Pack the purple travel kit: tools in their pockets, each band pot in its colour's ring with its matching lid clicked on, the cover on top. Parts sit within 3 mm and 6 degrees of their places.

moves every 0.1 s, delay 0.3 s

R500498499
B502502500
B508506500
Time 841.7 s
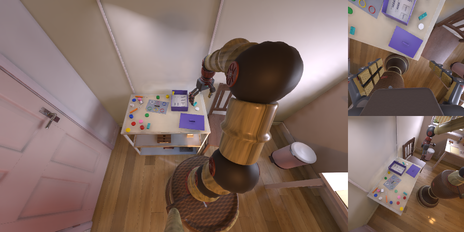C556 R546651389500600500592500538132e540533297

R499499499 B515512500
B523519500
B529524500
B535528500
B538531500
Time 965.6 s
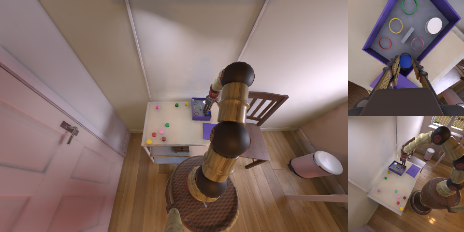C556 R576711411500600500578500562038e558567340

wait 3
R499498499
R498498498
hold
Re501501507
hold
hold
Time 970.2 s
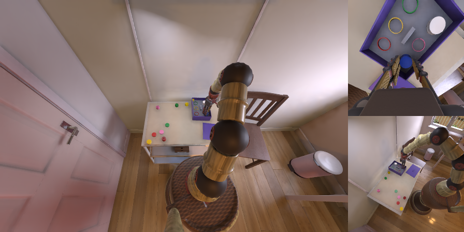C556 R576715411500600500579500562038e558569342

hold
R500498499
hold
hold
hold
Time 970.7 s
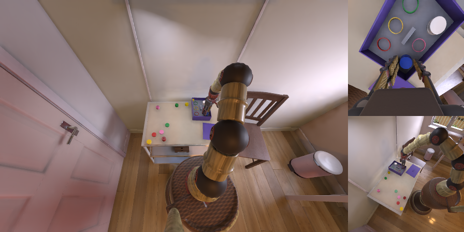C556 R575715411500600500578500562048e558569342

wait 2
R499493499
R498487498
R492480496
R484478492500500500504
R471481487
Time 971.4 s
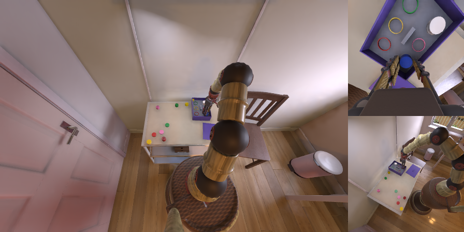C556 R575714411500600500579500562045e558569341

R460488482
R453495479
R449499478
R448501477
R448502477
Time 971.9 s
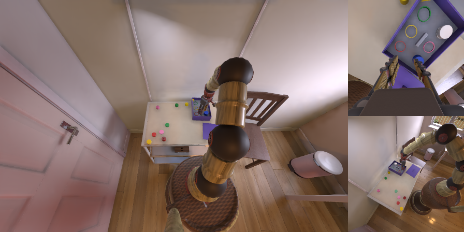C556 R562706406500600501579500562049e551561335

R448502476
R447502477
R447502477
R447503477
R448502477
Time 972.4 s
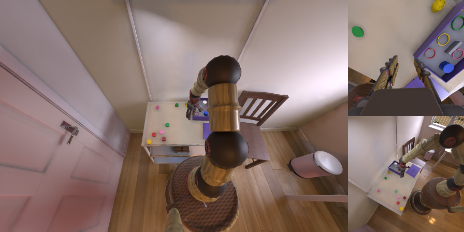C556 R534707394500600501579499562049e538556330

R448501478
R448502477
R448503477
R448503478
R449503478
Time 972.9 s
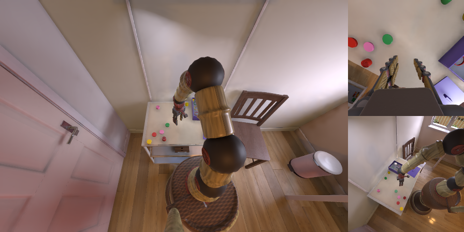C556 R507709383501600501579499562049e524554325

R453505480
R459509482
R470514487
R481517492
R492516496
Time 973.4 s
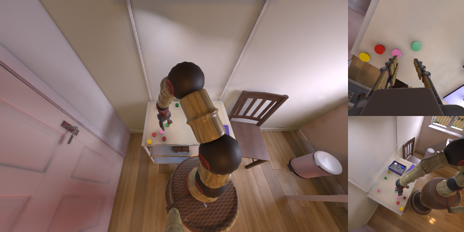C556 R481712372501600501579499562049e510555321

R498512499
R501506500
hold
R501500499
hold
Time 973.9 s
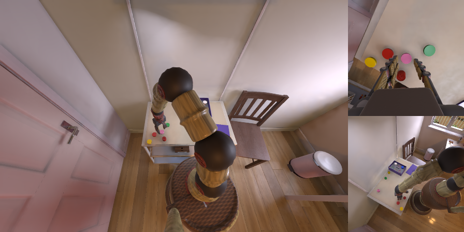C556 R473720369500600500578500562049e502561322

hold
R501498500
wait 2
R502498500
R503498500
hold
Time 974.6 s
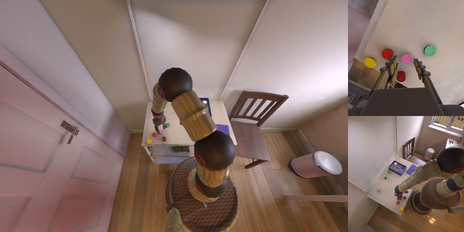C556 R473721369500600500579500562049e502562323

hold
hold
R501504499
R501509500
R502513500
R501513500500500500460
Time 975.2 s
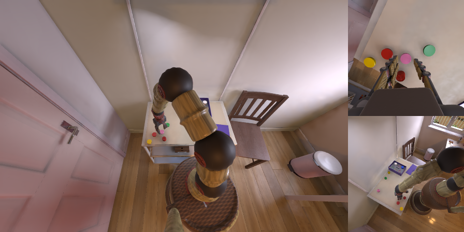C556 R473720369500600500579500562049e502562323

R501511499500500500460
R501507500500500500460
hold
R501500499500500501460
R501498499501500501460
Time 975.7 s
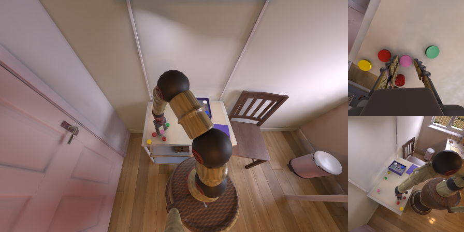C556 R474727369500600500579500562049e500566326

hold
hold
hold
R501495500
R501492501
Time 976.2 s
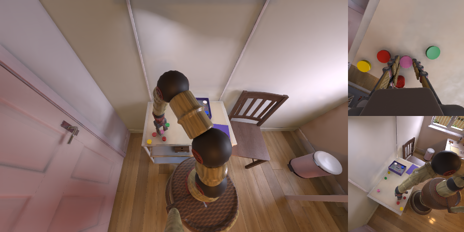C556 R474728369499600501579500562039e500567327

R500487507500499500500
R498485516500498500500
R495485529500498500500
R493488537499497500500
R492490544500497500500
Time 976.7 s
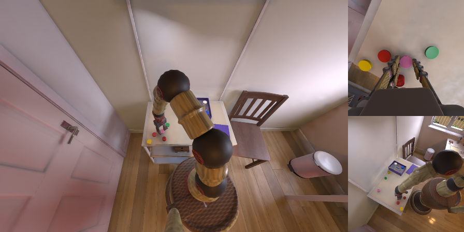C556 R474726370500600500578500562039e501565326

R492490548501497500500
R491489548501496500500
R491488548501496500500
R491489548501497500500
R491489548501497501500
